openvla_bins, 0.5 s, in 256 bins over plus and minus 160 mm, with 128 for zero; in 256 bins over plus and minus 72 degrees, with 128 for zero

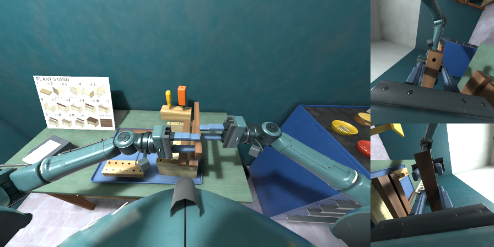R 57 29 406, -100 -2 2, 0 -71 -70, 31. L 31 60 377, 100 0 -2, 1 71 70, 46. Base. Head 0 45. Camera 560, 0 -71 -71

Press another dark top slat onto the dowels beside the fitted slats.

130 132 135 127 142 113 0 84 129 133 129 120 137 107 128 128 128 128 128
